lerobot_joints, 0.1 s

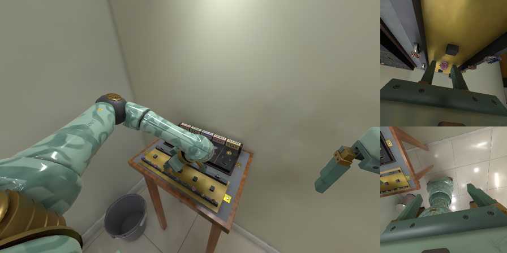R joints 127 39 -89 113 -106 121 -145, 418 -145 214, 0 0 -100, 0 -100 0, 110. L joints 106 41 -115 116 127 -142 40, 438 320 3, 0 68 -73, -100 0 0, 37. Torso joints 262. Base. Head 32 34. Camera 173 48 433, 70 45 -55, 54 -84 0
{"right_j1.pos": 126.5, "right_j2.pos": 38.7, "right_j3.pos": -88.9, "right_j4.pos": 112.8, "right_j5.pos": -106.1, "right_j6.pos": 121.0, "right_j7.pos": -145.5, "right_grip.pos": 100, "left_j1.pos": 105.5, "left_j2.pos": 41.3, "left_j3.pos": -115.4, "left_j4.pos": 115.8, "left_j5.pos": 127.5, "left_j6.pos": -141.8, "left_j7.pos": 40.2, "left_grip.pos": 34, "t1.pos": 262.3, "forward.pos": 0.0, "left.pos": 0.0, "turn_left.pos": 0.0, "pan.pos": 32.4, "tilt.pos": 33.5}

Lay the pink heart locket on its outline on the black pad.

{"right_j1.pos": 126.5, "right_j2.pos": 38.7, "right_j3.pos": -88.9, "right_j4.pos": 112.8, "right_j5.pos": -106.1, "right_j6.pos": 121.0, "right_j7.pos": -145.5, "right_grip.pos": 100, "left_j1.pos": 105.0, "left_j2.pos": 41.6, "left_j3.pos": -115.3, "left_j4.pos": 115.8, "left_j5.pos": 126.7, "left_j6.pos": -141.6, "left_j7.pos": 40.0, "left_grip.pos": 34, "t1.pos": 262.3, "forward.pos": 0.0, "left.pos": 0.0, "turn_left.pos": 0.0, "pan.pos": 32.3, "tilt.pos": 33.5}
